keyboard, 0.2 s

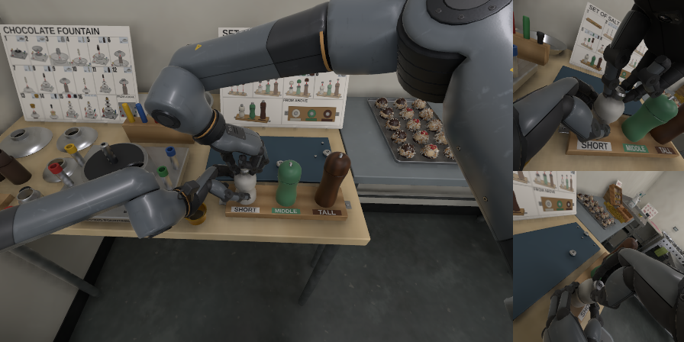R -29 403 365, -1 100 0, 98 1 21, 16, tips 15 31 123, 25 62 124, 6 64 124, -14 42 56. L -34 470 362, 86 50 13, 18 -4 -98, 40, tips 17 -19 123, 26 -75 125, 6 -76 124, -13 -42 57. Base. Head 0 49. Camera 1394, 0 75 66, 100 0 0

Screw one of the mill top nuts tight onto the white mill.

R> d1 f1 e21 x15 thumb 0 -1 1 index 0 1 0 L> x15
